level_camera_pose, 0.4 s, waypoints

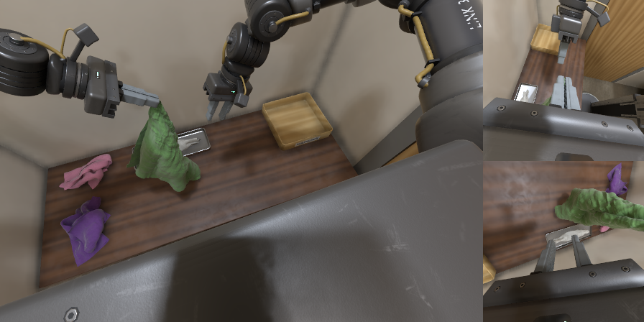R -72 474 392, -41 90 -14, -81 -43 -39, 31. L -199 358 337, 72 64 25, 33 0 -94, 2. Base. Camera 821, 0 89 46, 100 0 0
R482618348459590486419457461031 L450589334572564525533500406002 B500500500

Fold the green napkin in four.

L450589334572564525533500406003
